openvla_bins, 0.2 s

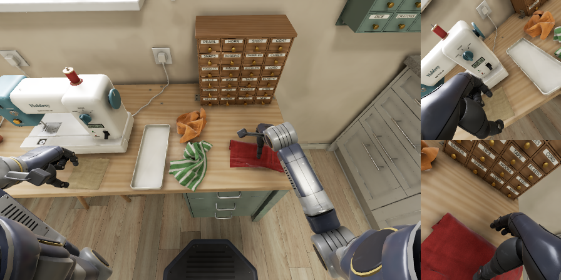R 193 16 743, 0 57 82, 13 -81 57, 94, tips 15 -7 125, 21 101 126, 4 103 125, -12 100 122, -28 100 104. L -398 93 526, 0 57 82, 0 82 -57, 32, tips 15 -14 125, 15 -79 126, 6 -43 74, -10 -41 66, -22 -39 59. Base. Head 0 55. Camera 904, 0 -57 -82

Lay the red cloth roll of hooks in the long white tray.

127 132 135 129 129 129 208 128 132 127 128 122 127 128 119 128 128 126 128 128 127 128 128 128 128 128 128 128 85 128 128 128 128 128 128 128 128 128 128 128 128 128 128 128 128 128 128 128 128
